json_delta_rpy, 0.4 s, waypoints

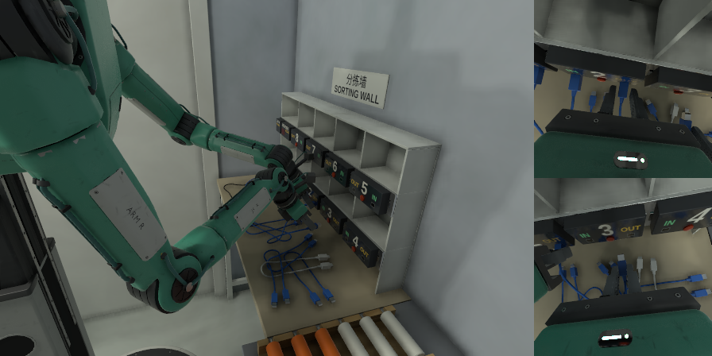R 609 13 110, 62 -2 -78, -3 -100 0, 15. L 670 137 108, 55 -4 -84, -7 -100 0, 26. Base. Camera 216 -633 605, 33 85 -42, 93 -36 1

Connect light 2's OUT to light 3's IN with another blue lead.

{"right": {"position": {"x": -0.8, "y": 23.3, "z": 0.2}, "rotation": {"roll": 0.3, "pitch": 1.0, "yaw": -1.5}, "grip": 0.00}, "left": {"position": {"x": -33.2, "y": 14.1, "z": 28.6}, "rotation": {"roll": -0.3, "pitch": -1.8, "yaw": -7.4}}, "base": {"forward": 0.3, "left": 0.0, "turn_left": 0.0}}
